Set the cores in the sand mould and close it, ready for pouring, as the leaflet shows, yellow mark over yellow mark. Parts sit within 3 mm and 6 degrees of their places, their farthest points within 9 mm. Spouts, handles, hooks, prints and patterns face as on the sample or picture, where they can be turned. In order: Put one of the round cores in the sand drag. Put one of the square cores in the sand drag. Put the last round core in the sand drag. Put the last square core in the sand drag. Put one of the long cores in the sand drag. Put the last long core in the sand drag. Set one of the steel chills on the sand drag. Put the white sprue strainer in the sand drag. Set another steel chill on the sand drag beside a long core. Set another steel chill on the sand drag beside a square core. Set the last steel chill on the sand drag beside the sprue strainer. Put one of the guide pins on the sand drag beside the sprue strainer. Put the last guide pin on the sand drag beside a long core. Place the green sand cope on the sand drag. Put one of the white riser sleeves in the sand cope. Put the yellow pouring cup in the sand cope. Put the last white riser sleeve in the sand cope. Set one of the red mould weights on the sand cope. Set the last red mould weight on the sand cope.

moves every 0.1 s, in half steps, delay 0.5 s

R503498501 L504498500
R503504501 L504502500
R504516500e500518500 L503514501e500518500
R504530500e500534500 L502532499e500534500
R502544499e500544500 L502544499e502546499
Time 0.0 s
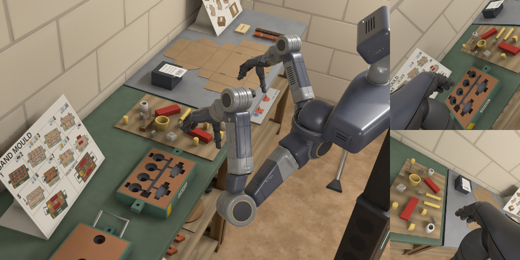C537 R567733640500600500429500571096t515488623i521606624m504606625r487607622l472604602e608733571 L520726547500600500570500429096t515512623i521394624m504394625r487393622l472396602e543737484

R502552499e504550498 L503550501e506552499
R504546500e502546499 L504544500e504546500
R504538500e500540500 L504538500e502542499
R504538500e500538500 L504538500e500540500
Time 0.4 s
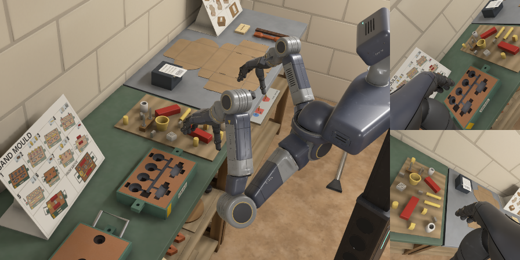C537 R567737640500600500429500571096t515488623i521606624m504606625r487607622l472604602e608737571 L520730547500600500570500429096t515512623i521394624m504394625r487393622l472396602e543741484

R503538501e500540500 L504538500e500542500
R502536499e498538501 L503536501e500538500
R502532499e498534501 L503530501e496534500
R503520501e494524501 L502518499e492522502
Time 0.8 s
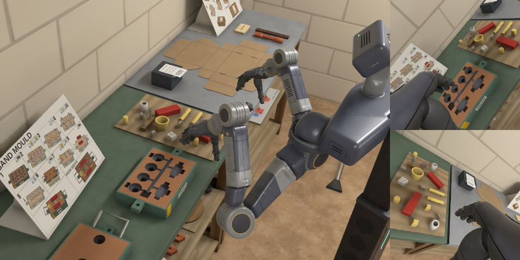C537 R567747640500600500429500571096t515488623i521606624m504606625r487607622l472604602e608747571 L520740547500600500570500429096t515512623i521394624m504394625r487393622l472396602e544752484

hold
R504498500 L504498500
hold
hold
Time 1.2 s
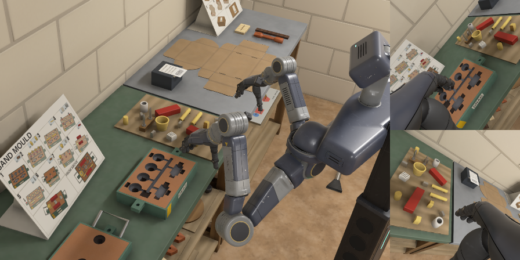C537 R567756640500600500429500571096t515488623i521606624m504606625r487607622l472604602e608756571 L520749547500600500570500429096t515512623i521394624m504394625r487393622l472396602e544760484

hold
hold
R502496504501500502500
R499488507501502506500e496500511
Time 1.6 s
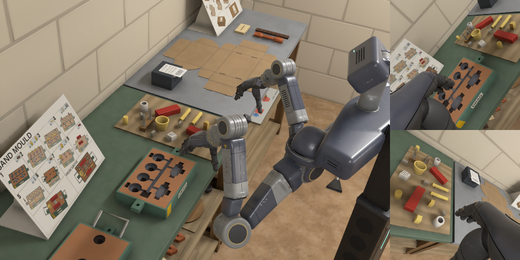C537 R567756640500600500429500571096t515488623i521606624m504606625r487607622l472604602e608757571 L520749547500600500570500429096t515512623i521394624m504394625r487393622l472396602e543761484

R498480514500502509500e492500520
R496472520502502513500e490500525
R495464525504502516500e488500530
R495456530504504518500e487500540
R496448533505504520500e487500549
R498442537506502521500e487500554
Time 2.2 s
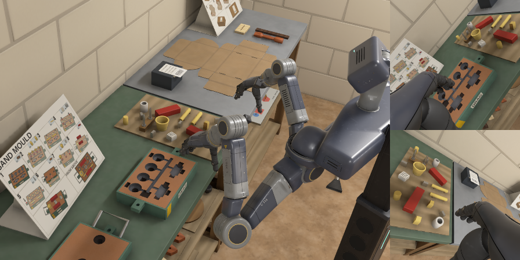C537 R566755641497600500430498571096t515488623i521606624m504606625r487607622l472604602e607757573 L520749547500600500570500429096t515512623i521394624m504394625r487393622l472396602e543761484

R500436540507502523500e488500560
R503430541510502524500e490500570
R507426541513500525500e494500577
R510426538513498525500e499500583
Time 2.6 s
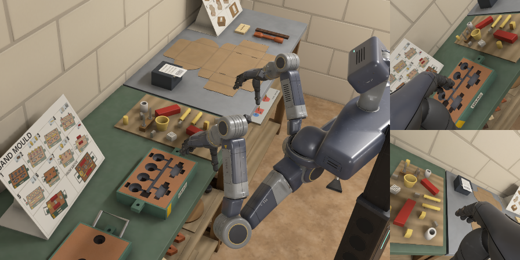C537 R564746647485599503433488573096t515488623i521606624m504606625r487607622l472604602e604757582 L520749547500600500570500429096t515512623i521394624m504394625r487393622l472396602e543761484

R515426535515498521500e505498587
R518426531516496519500e512500590
R520432526517494516500e519498596
R521442521519494511500e529500597
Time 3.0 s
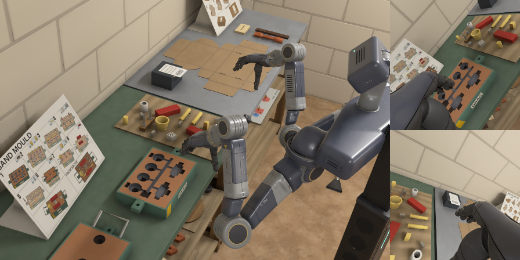C537 R563731656469594510437471572096t515488623i521606624m504606625r487607622l472604602e601756597 L520750547500600500570500429096t515512623i521394624m504394625r487393622l472396602e543761484

R523452515519492506500e539498599
R524464512519492502500e547496597
R525478510516490496500e554496594
R525490510513490491500e565492593
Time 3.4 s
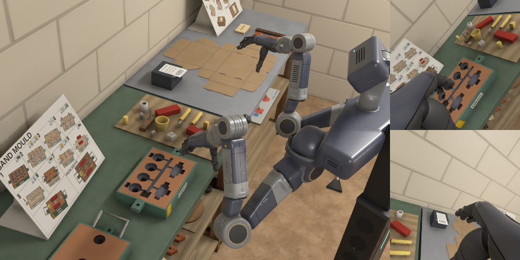C537 R565714664454587520441453566096t515488623i521606624m504606625r487607622l472604602e604755618 L520749547500600500570500429096t515512623i521394624m504394625r487393622l472396602e543761484

R525500510514490488500e573490587
R527510509513490485500e581490580
R527514509512488483500e587484575
R528518511511488481500e592480568
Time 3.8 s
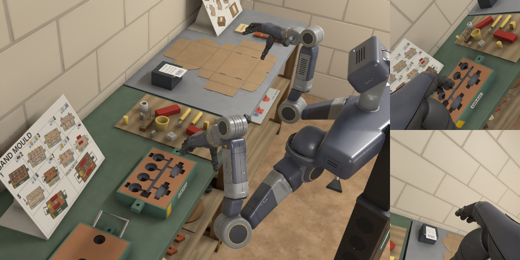C537 R569705668451582530439443555096t515488623i521606624m504606625r487607622l472604602e614754640 L520750547500600500570500429096t515512623i521394624m504394625r487393622l472396602e543761484

R530522512506488481500e595478560
R532528511504488482500e598476549
R534534510501488479500e601474541
R537540511496490479500e600472530
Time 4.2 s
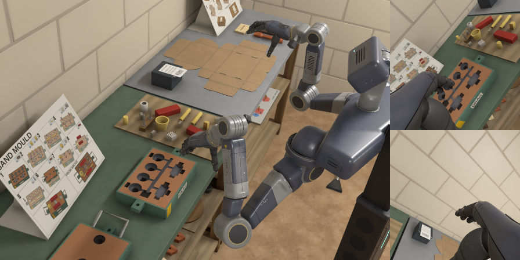C537 R574706670457583536429445544096t515488623i521606624m504606625r487607622l472604602e631751658 L520749547500600500570500429096t515512623i521394624m504394625r487393622l472396602e543761484

R541546511492492479500e596476521
R545548509487494479500e597474514
R547550508484498481500e590474506
R548548507482500482500e580480500
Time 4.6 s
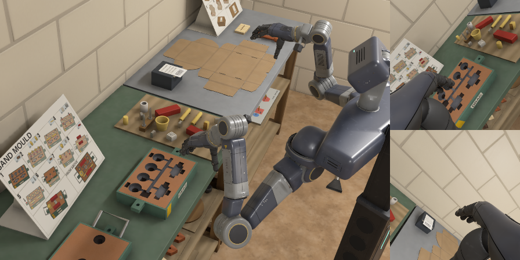C537 R581712673467587537418454534096t515488623i521606624m504606625r487607622l472604602e653745670 L520749547500600500570500429096t515512623i521394624m504394625r487393622l472396602e543761484

R549546504481500485500e578482495
R548544503481502485500e572478491
R545540500482504487500e563478488
R542536499481504489500e554482487
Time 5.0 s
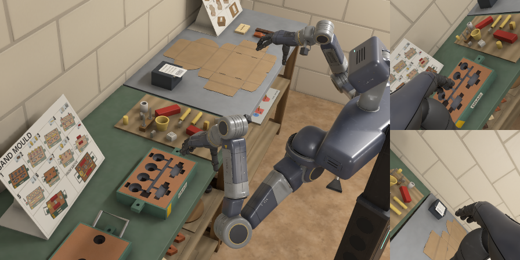C537 R590723675480593529410471533096t515488623i521606624m504606625r487607622l472604602e674739673 L520749547500600500570500429096t515512623i521394624m504394625r487393622l472396602e543761484

R538530499483504493500e546486486
R533524499486504494500e538490487
R527518495488504495500e530488489
R521512496491504496500e521488492
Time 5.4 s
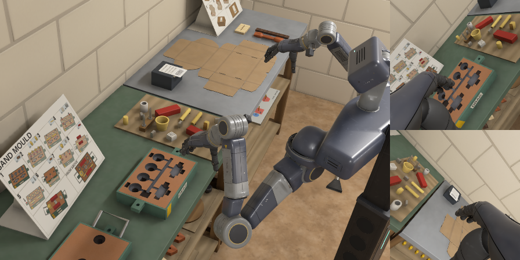C537 R601734675492598516408487537096t515488623i521606624m504606625r487607622l472604602e690734671 L520749547500600500570500429096t515512623i521394624m504394625r487393622l472396602e543761484

R514508497495502498500e511496495
R508504498497502499500e504502498
Re500498500
hold
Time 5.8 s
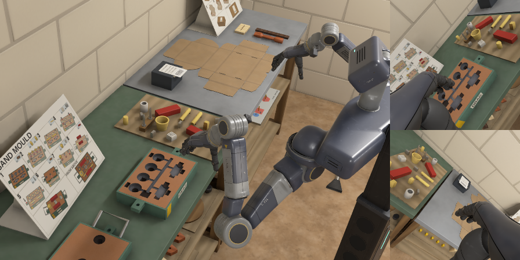C537 R609740675498600504409497541096t515488623i521606624m504606625r487607622l472604602e700732668 L521749547500600500570500429096t515512623i521394624m504394625r487393622l472396602e543761484

hold
hold
hold
hold
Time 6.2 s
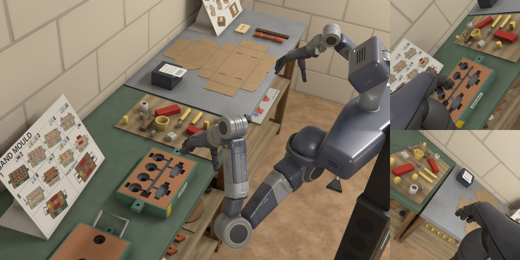C537 R611742674500600500409500543096t515488623i521606624m504606625r487607622l472604602e702731667 L520749547500600500570500429096t515512623i521394624m504394625r487393622l472396602e543761484

R504498498
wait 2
L504498503504498496500
L503496505512494492500e505500493
L504496509516490487500e511498486
L505496511519490484500e514498484
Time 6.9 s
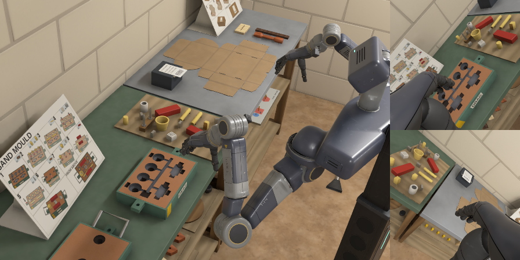C537 R611742674500600500410500543096t515488623i521606624m504606625r487607622l472604602e702731667 L520749547500600500570500429096t515512623i521394624m504394625r487393622l472396602e543761484

L506496513522488482500e516502483
L507496514523486479500e516506483
L507494514525486479500e519506484
L507494514526488480500e522506482
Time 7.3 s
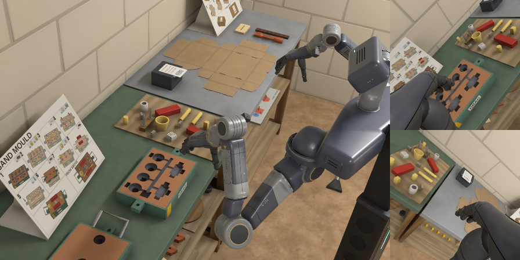C537 R611742674500600500409500543096t515488623i521606624m504606625r487607622l472604602e702731667 L521749549506600507573500432096t515512623i521394624m504394625r487393622l472396602e544761483

L507496514526488480500e525508483
L507496514523486479500e523508484
L507496514523486479500e524510486
L508496516524486481500e522520496
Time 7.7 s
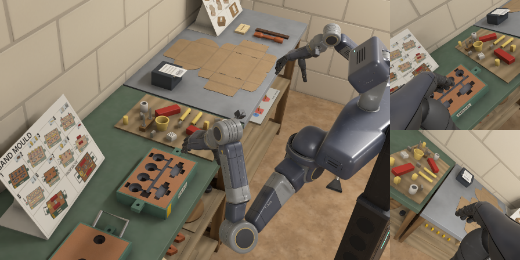C537 R611742674500600500410500543096t515488623i521606624m504606625r487607622l472604602e702731667 L523748553520595526580500440096t515512623i521394624m504394625r487393622l472396602e548762479

L508496516526488480500
L508496516525488479500
L509498513523486479500
L509498513523486479500
